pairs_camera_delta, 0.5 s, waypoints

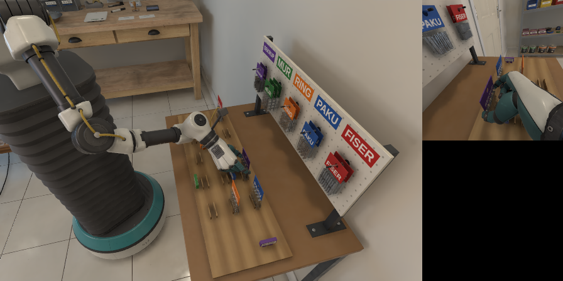R 117 83 809, 69 37 62, 23 70 -68, 38, tips 15 10 125, 15 83 126, 6 44 70, -10 40 62, -21 39 56. Base. Camera 716, -1 -70 -71

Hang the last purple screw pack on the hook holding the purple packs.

position x=+2 y=-80 z=-14 grip=-15 thumb thumb_x=+1 thumb_y=+23 thumb_z=-3 index index_x=+2 index_y=-23 index_z=-3 middle middle_x=+0 middle_y=+0 middle_z=-6 ring ring_x=+0 ring_y=+1 ring_z=-5 little little_x=+0 little_y=+1 little_z=-4 | base forward=+0 left=+0 turn_left=+0.0
